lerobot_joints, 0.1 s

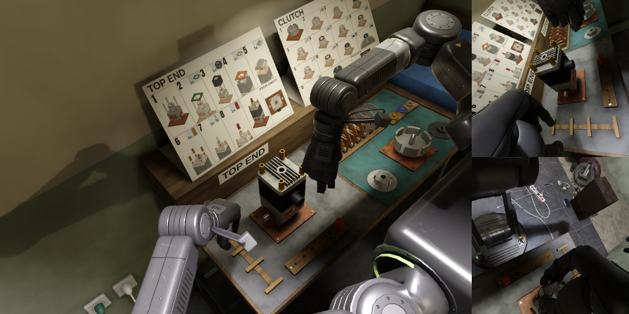R joints 102 27 -93 117 108 -74 -31, 300 -35 1106, 18 -33 -93, -46 81 -37, 13, tips 14 31 125, 24 58 126, 6 61 125, -10 42 56, -22 41 51. L joints 111 81 -110 129 102 -52 -16, 337 237 1092, 0 0 -100, -50 87 0, 13, tips 15 -27 124, 15 -67 125, 7 -44 74, -10 -40 66, -22 -39 59. Torso joints 395. Base. Camera -42 435 1787, 58 -37 -72, -62 -78 -10
{"right_j1.pos": 101.5, "right_j2.pos": 26.7, "right_j3.pos": -92.7, "right_j4.pos": 117.1, "right_j5.pos": 108.1, "right_j6.pos": -74.5, "right_j7.pos": -30.7, "right_grip.pos": 14, "right_thumb_x.pos": 14.1, "right_thumb_y.pos": 31.4, "right_thumb_z.pos": 124.5, "right_index_x.pos": 24.3, "right_index_y.pos": 58.0, "right_index_z.pos": 126.3, "right_middle_x.pos": 6.5, "right_middle_y.pos": 61.2, "right_middle_z.pos": 125.2, "right_ring_x.pos": -10.5, "right_ring_y.pos": 42.4, "right_ring_z.pos": 55.9, "right_little_x.pos": -21.8, "right_little_y.pos": 41.3, "right_little_z.pos": 51.1, "left_j1.pos": 110.8, "left_j2.pos": 80.8, "left_j3.pos": -110.0, "left_j4.pos": 128.9, "left_j5.pos": 102.3, "left_j6.pos": -52.4, "left_j7.pos": -16.0, "left_grip.pos": 13, "left_thumb_x.pos": 14.6, "left_thumb_y.pos": -27.4, "left_thumb_z.pos": 124.2, "left_index_x.pos": 15.1, "left_index_y.pos": -66.7, "left_index_z.pos": 125.4, "left_middle_x.pos": 6.5, "left_middle_y.pos": -43.7, "left_middle_z.pos": 74.4, "left_ring_x.pos": -10.3, "left_ring_y.pos": -40.4, "left_ring_z.pos": 66.0, "left_little_x.pos": -21.7, "left_little_y.pos": -39.5, "left_little_z.pos": 59.2, "t1.pos": 395.4, "forward.pos": 0.0, "left.pos": 0.0, "turn_left.pos": 0.0}

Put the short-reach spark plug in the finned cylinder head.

{"right_j1.pos": 96.2, "right_j2.pos": 21.8, "right_j3.pos": -86.9, "right_j4.pos": 99.6, "right_j5.pos": 117.3, "right_j6.pos": -86.4, "right_j7.pos": -68.1, "right_grip.pos": 1, "right_thumb_x.pos": 18.0, "right_thumb_y.pos": 52.4, "right_thumb_z.pos": 117.5, "right_index_x.pos": 21.8, "right_index_y.pos": 46.7, "right_index_z.pos": 122.3, "right_middle_x.pos": 5.9, "right_middle_y.pos": 51.5, "right_middle_z.pos": 121.2, "right_ring_x.pos": -9.8, "right_ring_y.pos": 42.0, "right_ring_z.pos": 56.0, "right_little_x.pos": -21.4, "right_little_y.pos": 41.2, "right_little_z.pos": 51.2, "left_j1.pos": 110.8, "left_j2.pos": 80.9, "left_j3.pos": -110.0, "left_j4.pos": 128.8, "left_j5.pos": 102.4, "left_j6.pos": -52.4, "left_j7.pos": -16.1, "left_grip.pos": 13, "left_thumb_x.pos": 14.6, "left_thumb_y.pos": -27.6, "left_thumb_z.pos": 124.2, "left_index_x.pos": 15.3, "left_index_y.pos": -66.5, "left_index_z.pos": 125.0, "left_middle_x.pos": 5.7, "left_middle_y.pos": -43.9, "left_middle_z.pos": 74.2, "left_ring_x.pos": -10.3, "left_ring_y.pos": -40.4, "left_ring_z.pos": 66.1, "left_little_x.pos": -21.3, "left_little_y.pos": -39.5, "left_little_z.pos": 58.5, "t1.pos": 395.3, "forward.pos": 0.0, "left.pos": 0.1, "turn_left.pos": 0.0}
